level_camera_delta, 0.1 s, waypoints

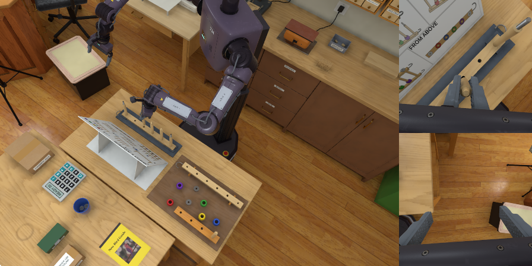R -439 1214 1084, -33 94 -10, -83 -23 51, 110. L -190 1325 793, -36 93 -2, -7 0 100, 15. Base. Camera 2326, 8 88 47, 100 -9 0

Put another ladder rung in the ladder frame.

R500500499499500499500 L498510499500500500485 B500500500
